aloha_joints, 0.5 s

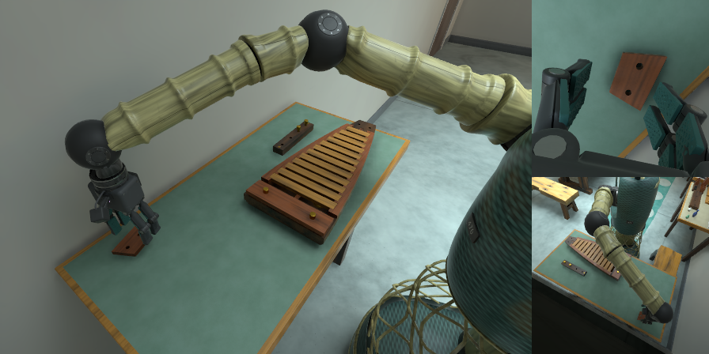R joints 110 -2 57 58 -54 -75 -39, 897 158 61, -1 0 -100, 100 -3 -1, 72. Torso joints 474. Base. Camera 492 467 587, 22 -71 -67, -96 -29 0
[1.911, -0.030, 0.999, 1.004, -0.945, -1.310, -0.689, 0.64, 0.474, 0.000, 0.000, 0.000]

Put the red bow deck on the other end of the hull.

[1.876, -0.066, 0.983, 0.925, -0.946, -1.303, -0.670, 0.64, 0.474, 0.000, 0.000, 0.000]
